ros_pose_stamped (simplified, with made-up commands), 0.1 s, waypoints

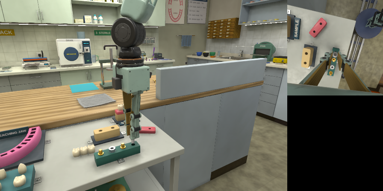R 504 444 90, 0 0 -100, -100 -7 0, 22. Camera -17 657 408, 85 -43 -31, -45 -89 -1
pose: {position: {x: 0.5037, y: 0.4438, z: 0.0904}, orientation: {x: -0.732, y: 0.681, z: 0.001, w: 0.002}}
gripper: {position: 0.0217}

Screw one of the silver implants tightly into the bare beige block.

pose: {position: {x: 0.5117, y: 0.4455, z: 0.1022}, orientation: {x: -0.777, y: 0.630, z: 0.001, w: 0.001}}
gripper: {position: 0.0000}
